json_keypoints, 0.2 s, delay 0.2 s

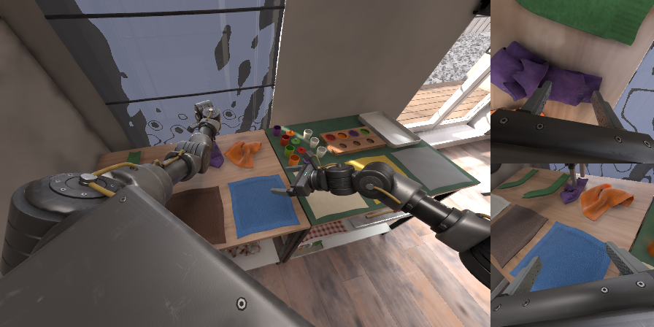R 510 147 859, 0 79 -62, 100 0 0, 110. L 586 585 751, 0 0 -100, 63 78 0, 69. Base. Head 34 49. Camera 115 44 1390, 54 37 -75, 56 -83 0
{"right": {"points": [509.6, 52.9, 933.2, 444.7, 147.6, 859.4, 574.7, 147.4, 859.3]}, "left": {"points": [585.8, 585.2, 870.7, 613.5, 620.0, 750.8, 558.0, 550.9, 750.7]}, "base": [0.0, 0.0, 0.000], "head": [0.599, 0.851]}

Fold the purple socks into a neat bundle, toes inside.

{"right": {"points": [509.6, 52.9, 932.8, 444.7, 147.6, 858.9, 574.7, 147.3, 858.8]}, "left": {"points": [591.3, 593.0, 870.5, 613.6, 621.1, 750.5, 568.7, 565.1, 750.5]}, "head": [0.597, 0.851]}
